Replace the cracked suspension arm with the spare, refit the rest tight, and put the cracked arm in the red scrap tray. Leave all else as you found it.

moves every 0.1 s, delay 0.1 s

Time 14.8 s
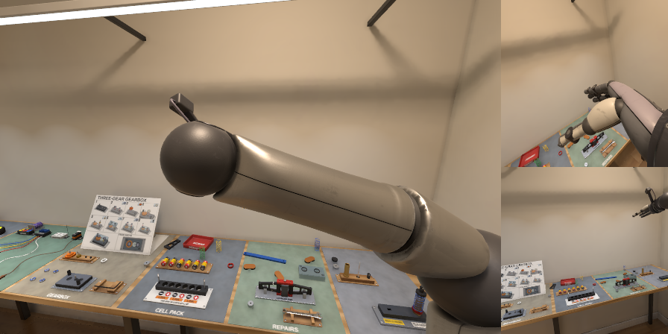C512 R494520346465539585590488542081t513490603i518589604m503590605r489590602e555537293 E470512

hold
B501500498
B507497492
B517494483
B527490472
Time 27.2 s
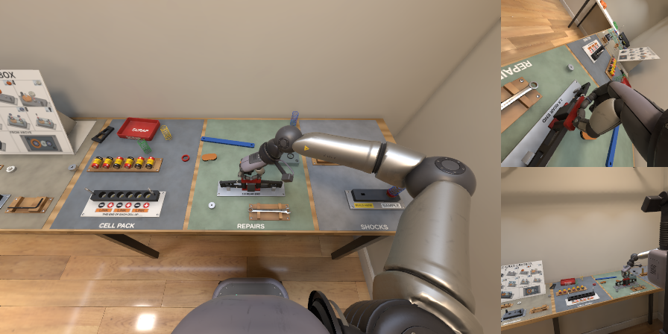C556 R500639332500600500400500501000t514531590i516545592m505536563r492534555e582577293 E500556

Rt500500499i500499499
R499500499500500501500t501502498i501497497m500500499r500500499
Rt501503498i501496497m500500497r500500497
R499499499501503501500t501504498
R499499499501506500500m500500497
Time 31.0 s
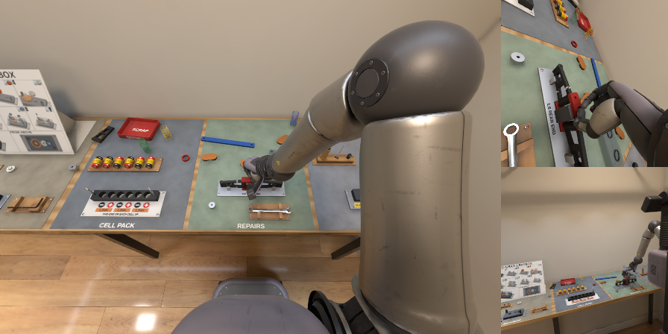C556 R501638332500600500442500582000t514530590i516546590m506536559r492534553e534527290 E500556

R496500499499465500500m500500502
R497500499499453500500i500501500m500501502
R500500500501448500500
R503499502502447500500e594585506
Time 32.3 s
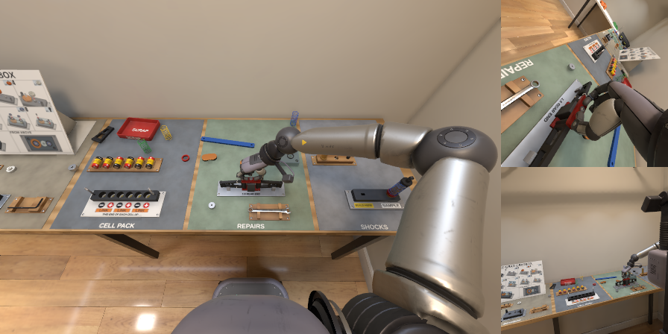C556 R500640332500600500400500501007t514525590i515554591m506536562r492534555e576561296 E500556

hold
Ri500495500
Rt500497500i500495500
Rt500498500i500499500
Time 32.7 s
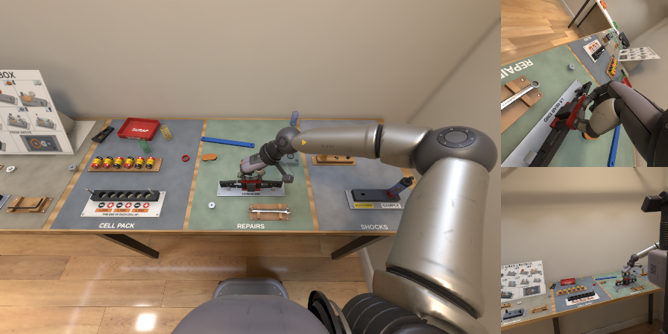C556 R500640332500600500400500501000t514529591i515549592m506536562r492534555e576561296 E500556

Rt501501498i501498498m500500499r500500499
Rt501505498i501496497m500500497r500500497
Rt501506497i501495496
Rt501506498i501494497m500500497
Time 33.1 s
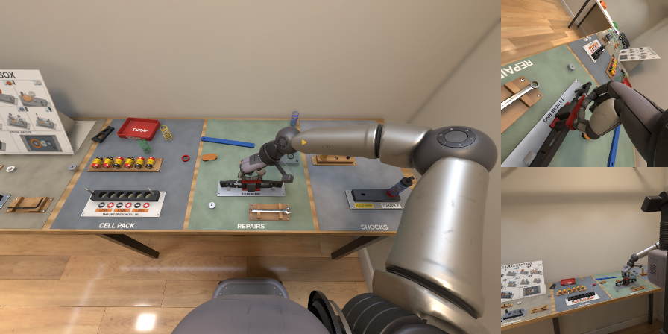C556 R500640332500600500400500501000t515529589i516548591m506536560r492534553e576561296 E500556

Rm500500497r500500498
R499499499r500500498
R498499499501496500500i501493497m500500497r500500498
R498499499501478500500r500500498
R498499499501457500500
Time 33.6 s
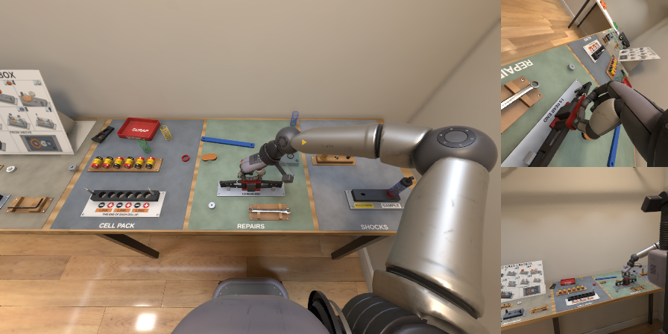C556 R500640332500600500400500500000t515529590i516548592m506536557r492534551e576561296 E500556

R498499499500441500500m500500498r500501498
R498499498499434500500
R498499498499431500500
R498499498500431500500t500506497m500501499r500501499
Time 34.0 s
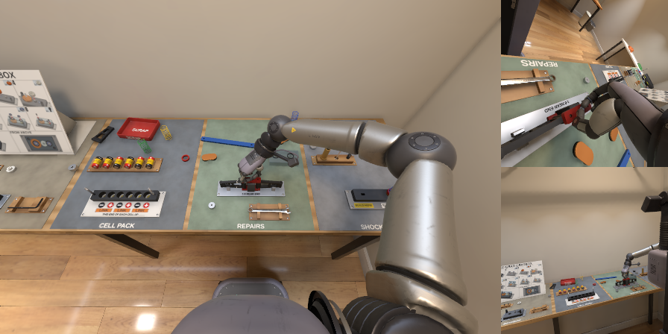C556 R500640331501600501416501446000t515529590i515548592m506536554r492535548e569569301 E500556

R498499498500431500500
R499500498500431500500
R499500498500431500500
R499500498500431499500
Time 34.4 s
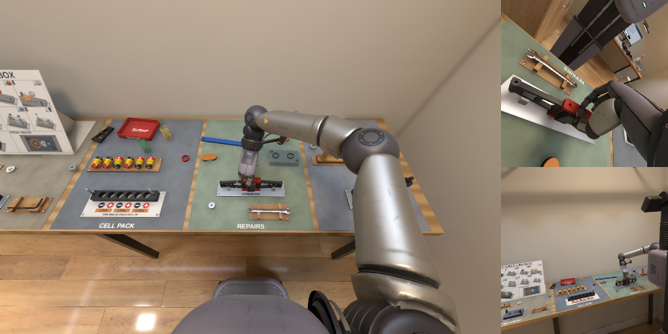C556 R500640331500600501480501402001t515529590i515547592m506537553r492536548e552572306 E500556

R499499498500430499500
R499499498500430499500
R499499498500430499500e478477498
R500500499501431499500
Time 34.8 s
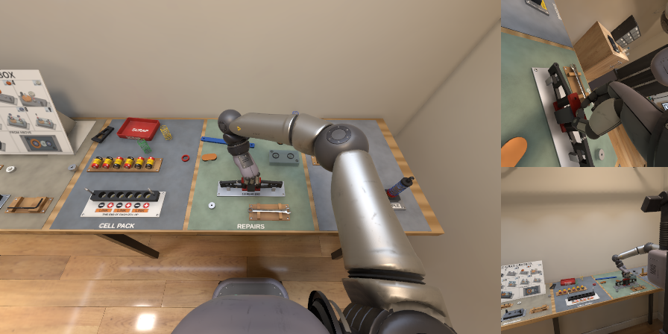C556 R500639331499600500556501417001t516528590i515547592m506537553r492536548e540571307 E500556

R500500499501431499500
R500500499501431499500
R500500499500430499500
R500500500500430499500
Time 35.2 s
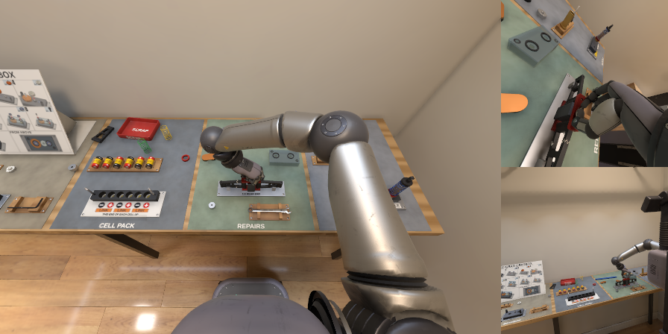C556 R501639331500600500598500482001t516529590i515547592m506537553r492536548e537562307 E500556

R499500500500430500500
R499500500500430500500
R499500500500430500500
R499500500500431500500
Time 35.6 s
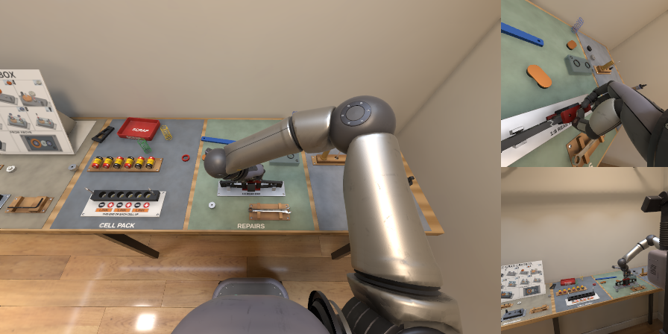C556 R501639332500600501581500558001t515529590i515547592m506537553r492536548e543554305 E500556

R499500499500431500500
R499500499500431499500
R499500499500431499500
R498500499500431499500
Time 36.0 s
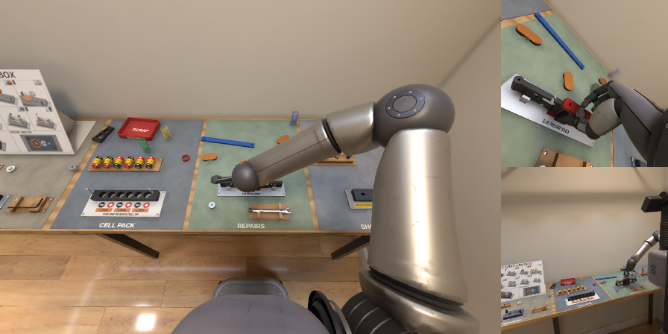C556 R501639332500600501514499599001t515529590i515547592m506537553r492536548e555547301 E500556

R498500499500431499500
R498500499500431500500
R498500499500431500500
R498500499500432500500
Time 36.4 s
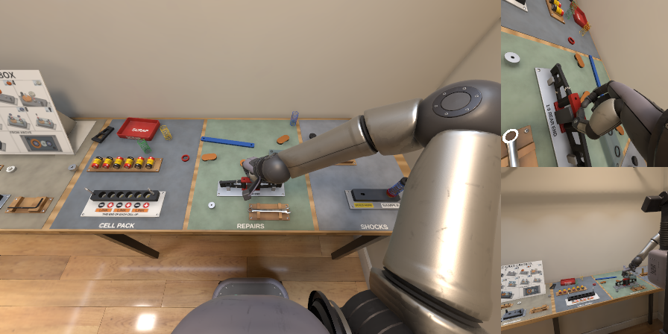C556 R500639332500600500439500579001t515529590i515547591m506537553r492536548e564542296 E500556

R498500499500432499500e467493507
R499500499500431499500
R499500499500431499500
R499500499499431499500e466520517
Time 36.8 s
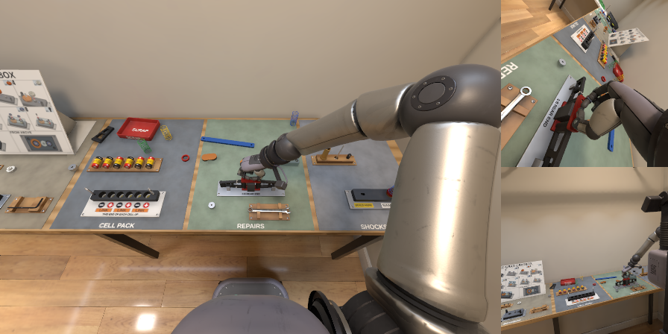C556 R500639332500600501401500512002t515528590i516547591m506537553r492536548e555539297 E500556

R499501499499432499500
R499501499500432499500
R499501499500432500500
R499501499500431500500e458525509
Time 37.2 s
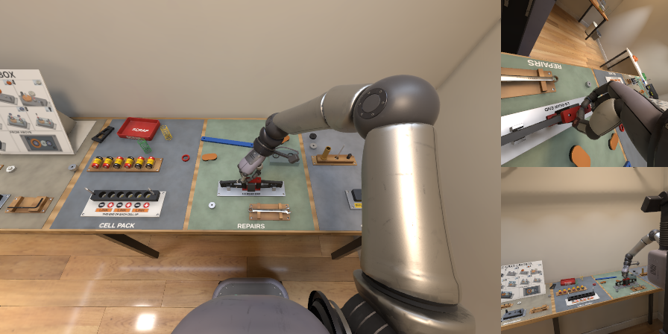C556 R500639331500600500422500437001t515528590i516547591m506537553r492536548e545546302 E500556

R498501499500431500500
R498501499500431499500
R498501498500431499500e470515501
R498501498499435500500e483513501
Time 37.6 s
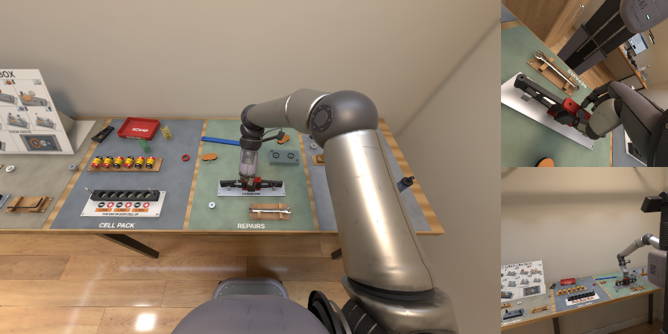C556 R500639331500600501491501400001t514528590i516547591m506537553r492536548e532553304 E500556

R498501499499454500500
R498501499500475500500
hold
hold
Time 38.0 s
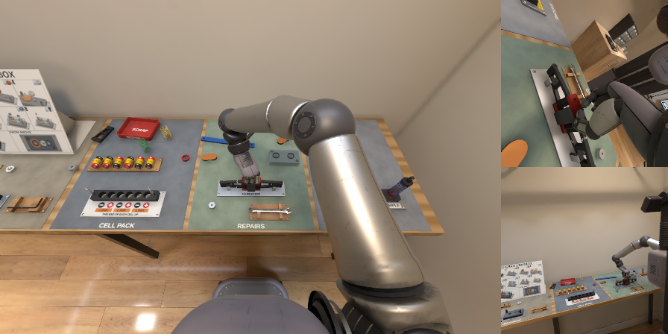C556 R501639331501600500548500412002t515528590i516547591m506537553r492536548e527556304 E500556

hold
hold
R497499499t500504498i501498499
R497498499t499500500i500499500
Rt500498500i500502500
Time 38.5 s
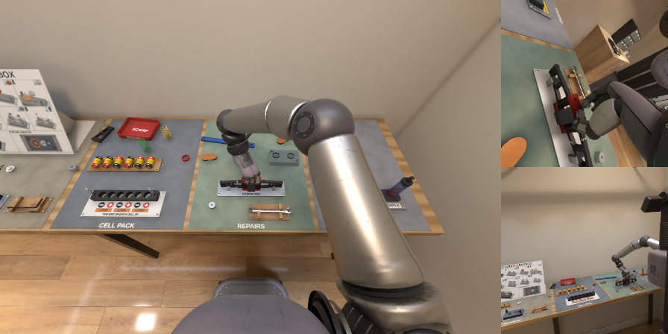C556 R501639331501600500550500413002t515528590i516547591m506537553r492536548e527556304 E500556

R498498499500504501500t500497500i499503500
R498499499500523501500t500495500i499505500
R499499499500544500500t500498500i499505500m500499504r500499503
R499499500500560500500m500499506r500498505
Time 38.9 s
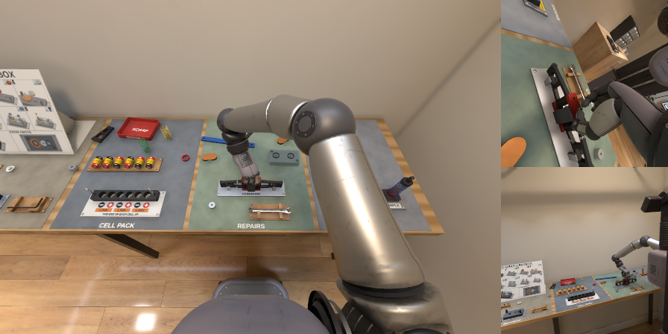C556 R500638331500600500544500410005t514526590i515550591m506537553r492536548e528555304 E500556

R499499500500567500500i500502500m500499506r500498505
R499499501500569500500i500501500m500500505r500499505
R499499501500569500500
R499499500500569501500
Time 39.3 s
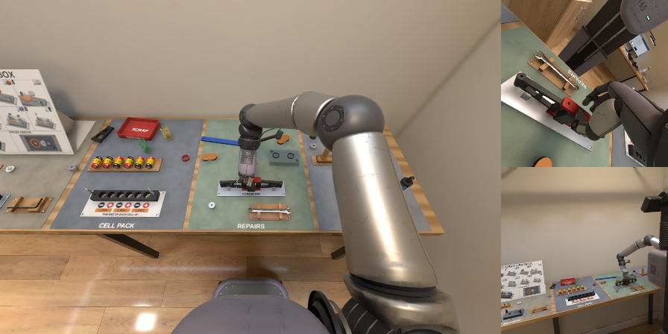C556 R500639331500600501473501404007t514525590i515553591m506536560r492533553e539554305 E500556

R500499500500570501500m499500501
R500498500500570501500r500500501
R500498500500570500500
R500499500500569500500
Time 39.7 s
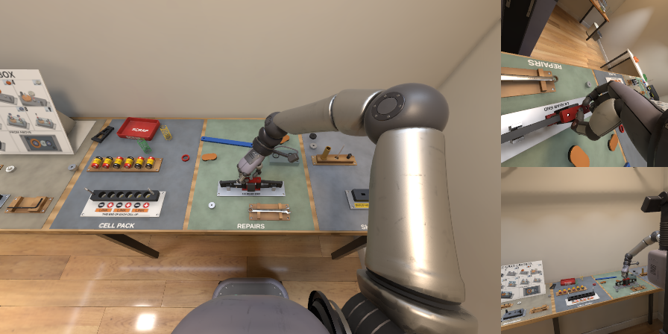C556 R500639331500600500412500453007t514525590i515553591m505536562r492533555e553547301 E500556

R500499501500569500500
R501499501500569501500
R501499501501569500500
R502500500501570500500e495491497
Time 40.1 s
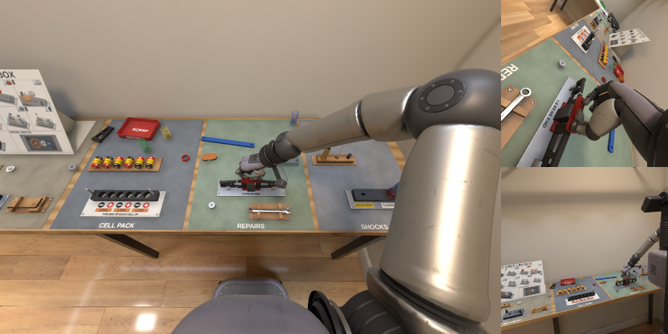C556 R499638332500600499405500531007t514525590i515553591m505536562r492533556e560539295 E500556

R502500499501569499500
R502500499500569499500e477500507
R503500499500569499500
R502499499501570499500
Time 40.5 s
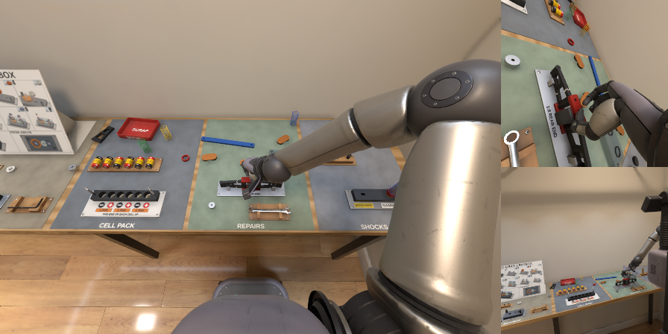C556 R500639332499600500456500590007t514525590i515553591m505536562r492533556e556537295 E500556

R502499498501570499500
R501499498501569499500
R500499498500569499500
R499500497500569500500
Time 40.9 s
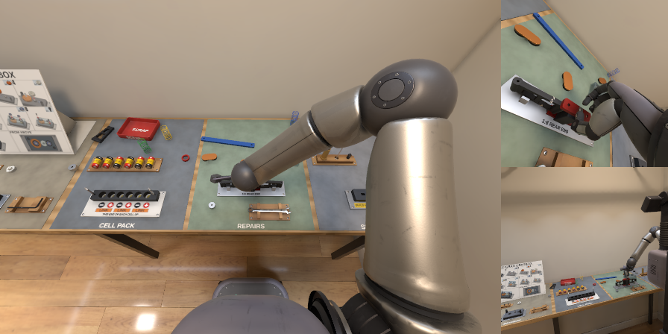C556 R501638332499600500535500594007t514525590i515553591m505536562r492533556e543539299 E500556

R499500496500569500500
R499500496500569500500
R499500497499566500500
R499501497499547500500
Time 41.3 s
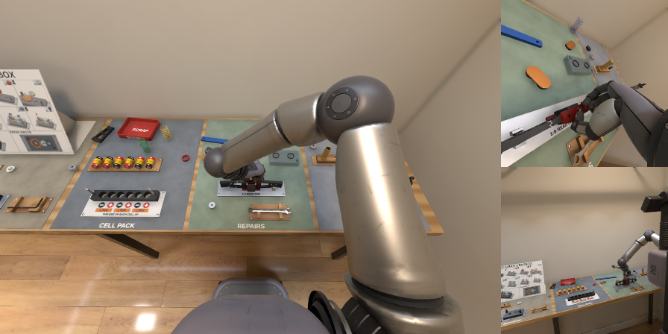C556 R501639331500600501592500540007t514525590i515553591m505536562r492533556e533546302 E500556

R499503498
hold
R499501499500502500500
hold
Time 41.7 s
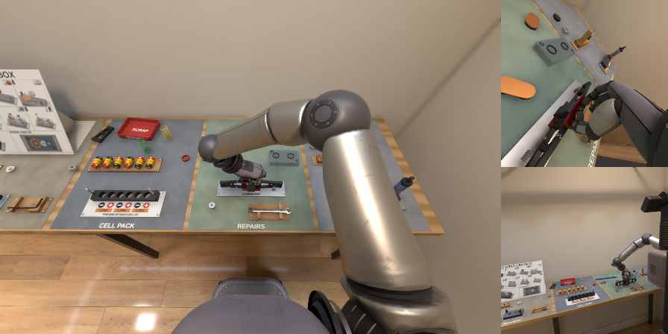C556 R501639331500600500600500500007t514525590i515553591m505536562r492533556e530552303 E500556

hold
hold
Rt500504500i500496500
Rt500505500i500495500
hold
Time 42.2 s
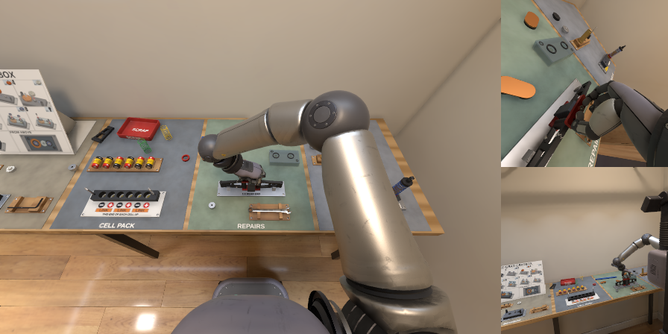C556 R500639331500600500600500499005t514526590i515552592m505536562r492533556e530552304 E500556

Ri500495500
Rt500502500i501495500
Rt500498500i500499499
Rt501500499i501497498m500501499r500500499
Rt501503497i501495496m501500498r500500497
Rt501505498m501500497
R500500500t500505498i501493497
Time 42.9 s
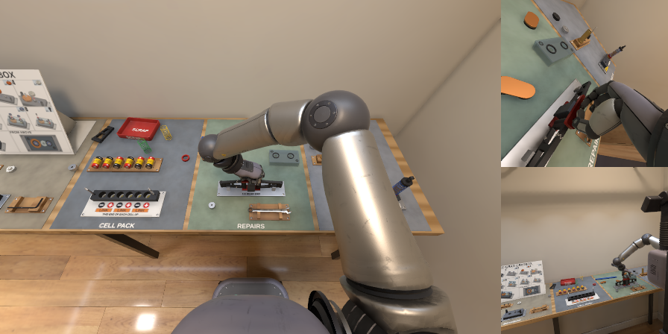C556 R500639331500600500600500500001t515529590i516548591m505536561r492533555e530552304 E500556

R500500500500496499500m500500497r500500498
R500500501500477499500r500500498
R501500501500456499500m500500497r500500498
R501500501500440500500r500500498
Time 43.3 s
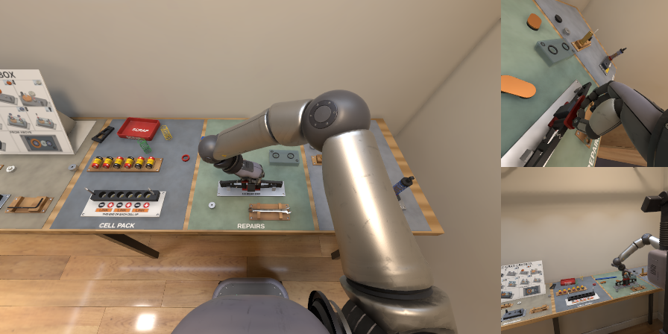C556 R501639331500600500600500507000t515529590i515548592m506536557r492533552e530551304 E500556

R500500501500433500500
R500500501499431500500t501506498m500500498r500500498
R499500501499431500500
R499501501499431500500
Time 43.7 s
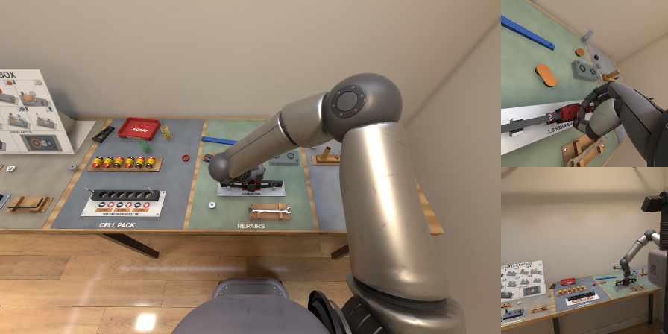C556 R501639332500600500570500571000t514529590i515547592m506536555r492534550e536543301 E500556

R499501501500430500500m500501499r500501499
R498501500500430500500
R498501500500431500500
R498501500500431499500
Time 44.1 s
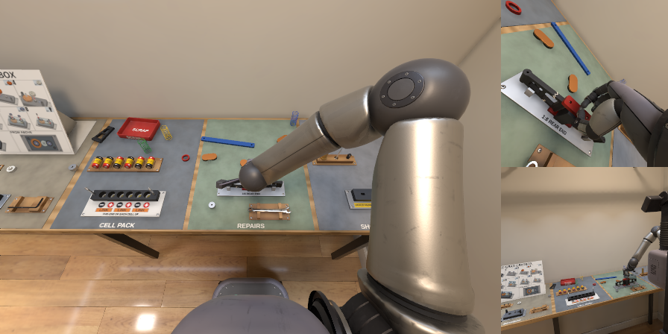C556 R501639332500600500497500600001t514529590i515547592m506537554r492534548e548538298 E500556

R498501500500431499500m500501499r500501499
R498501500500430500500
R498501499500430500500
R499501499500430500500e505517508
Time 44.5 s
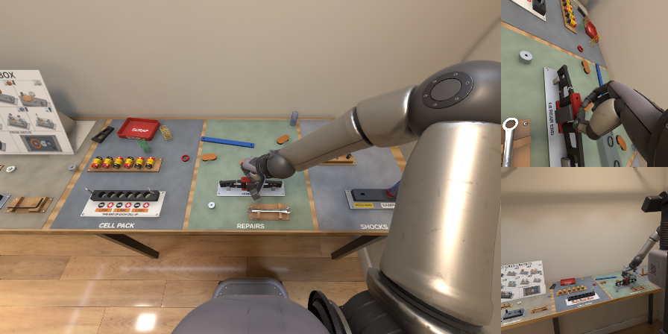C556 R500639332500600500426500568002t514528590i515547592m506538553r492535547e558537295 E500556

R499501499500431499500
R499501499500431500500
R499501499500431500500
R499501499500431500500
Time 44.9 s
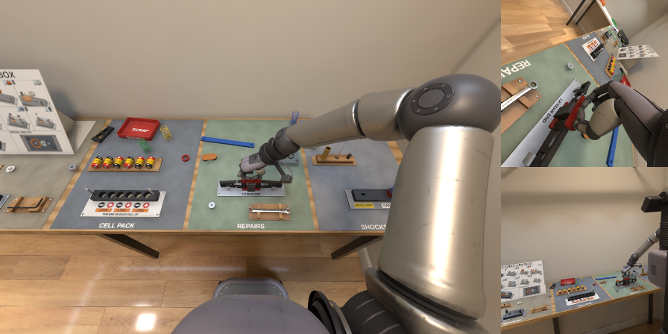C556 R500639332500600500400500493002t514528590i515547592m506538553r492535547e558543298 E500556

R499501499500431500500
R499501499500431500500
R499502499499431500500
R499501499499431499500
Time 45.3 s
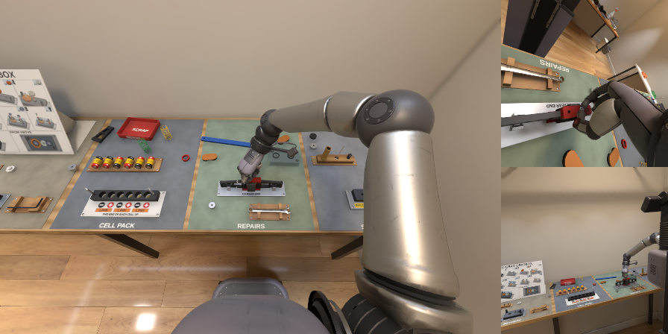C556 R500639331500600501436500423002t514529590i515547592m506538553r492535547e549552304 E500556

R499501499500431499500
R499501499500431500500
R499501499500434500500
R499501499499453500500
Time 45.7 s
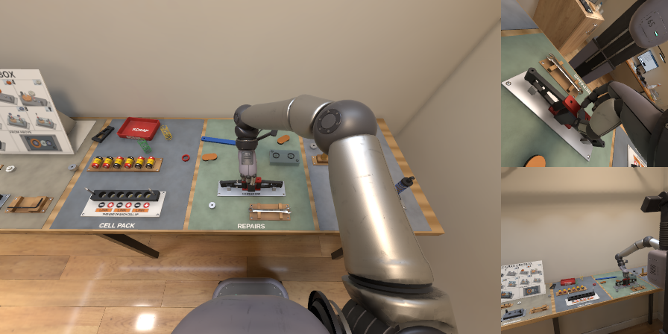C556 R501639331501600501510500401002t514529590i515547592m506538553r492535547e535557306 E500556

hold
R499502499500491500500
hold
Rt503507497i501495497r500501500
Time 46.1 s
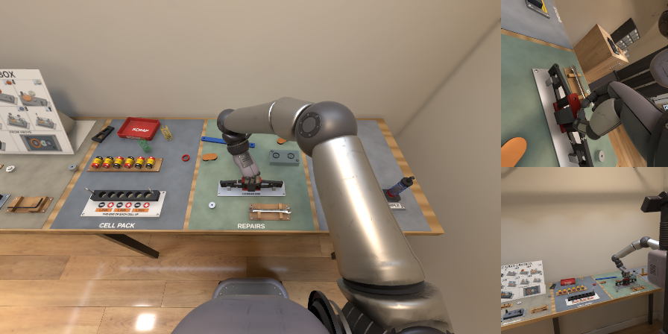C556 R501639331501600500550499413002t514528590i515547592m506538553r492535547e529557305 E500556

hold
R499501499t501503499i500497499
R499499499t499500500i500500501r500499500
R499498499t500498500i500502500r500499500
Rt500497500i500503500
R498499500500512501500t500496500i499505500
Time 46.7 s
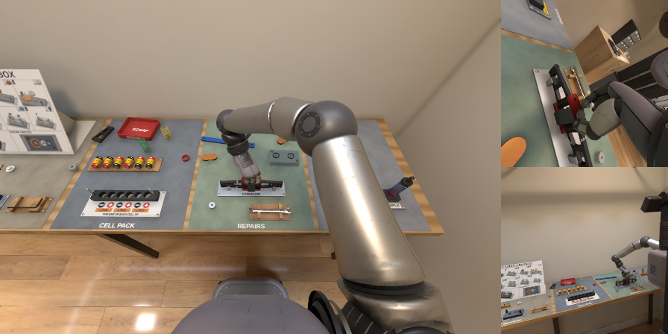C556 R501639331501600500550499414003t513527590i515547592m506538553r492536547e529557305 E500556

R497499500500533501500t500498500i499505500m500499503r500499503
R498500500501553501500m500500505r500499504
R499500501500564500500t501500501m500500505r500499505
R499499501500568500500t501500500i500501500m500500505r500499505e537490499
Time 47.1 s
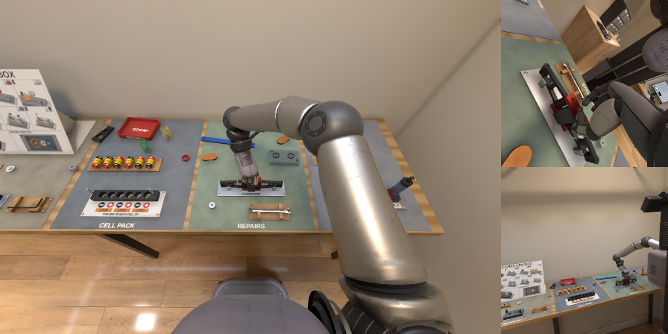C556 R500639331500600500523500403008t514525590i515553592m506537555r492534549e533557305 E500556

R499499500500568500500m500499504r500500504
R499499500500569500500m499499504r500500503
R499498500500569500500
R500498501500569501500
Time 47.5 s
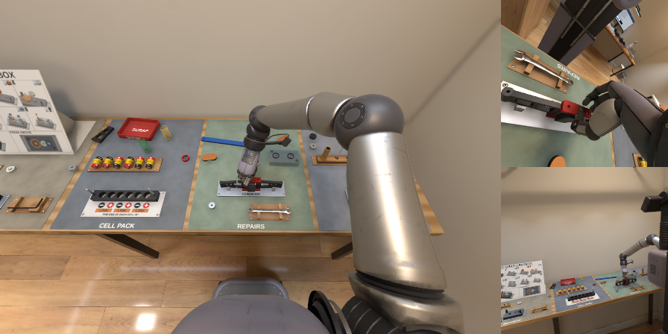C556 R500639331501600501447501415008t514525590i515554592m506537560r492534555e546553304 E500556

R500498501500569501500m500500501
R500499500500569501500
R500499500500569500500
R500499500500569500500
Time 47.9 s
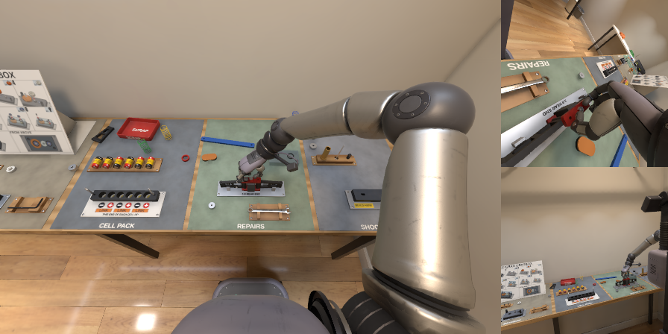C556 R500639332500600500402500479008t514525590i515554592m505536562r492534555e558545299 E500556

R501499501501569500500
R501499500501568500500e493484492
R502500500501568499500
R502500500501568499500e478495503
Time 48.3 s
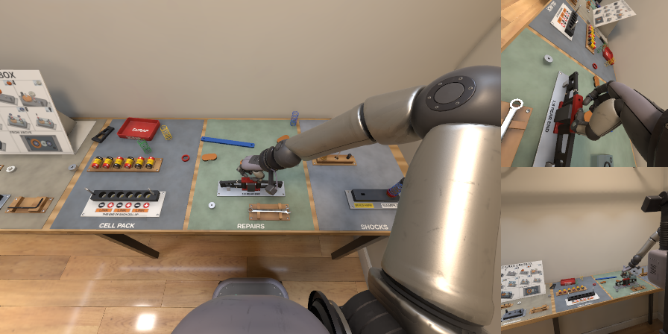C556 R500639332499600499417500556008t514525590i515554592m505536562r492534555e559538295 E500556

R502500500501569499500
R503500499500569499500
R502500498500569499500
R501499498500569499500
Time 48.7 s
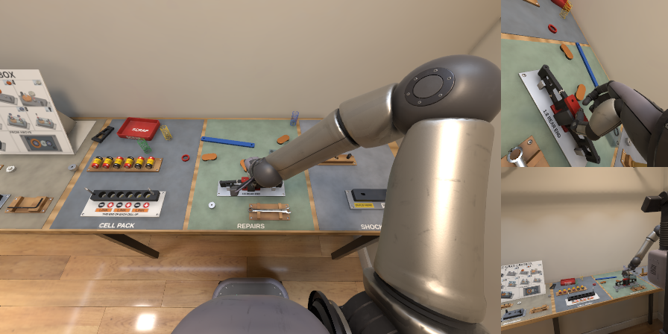C556 R500639332499600500481500598008t514525590i515554592m505536562r492534555e550536296 E500556

R500499497501569499500e461514510
R500500497500569499500
R500500497500568499500
R500500497500568499500
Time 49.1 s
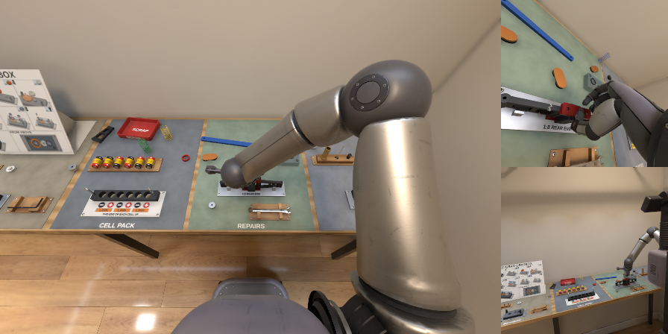C556 R501639332500600500558500582008t514525590i515554592m505536562r492534555e537540299 E500556

R499499497500568500500
R498499497500569500500
R498500497500569500500
R498500497499568500500
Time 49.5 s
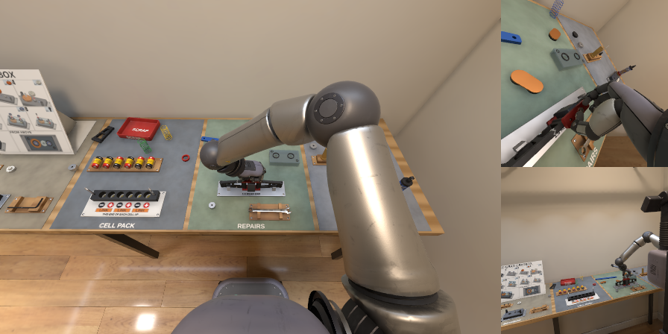C556 R501639332500600501599500516008t514525590i515554592m505536562r492534555e530548302 E500556

R499500498499568500500
R499499499500568500500
R499499499500568500500
R499499499500568500500
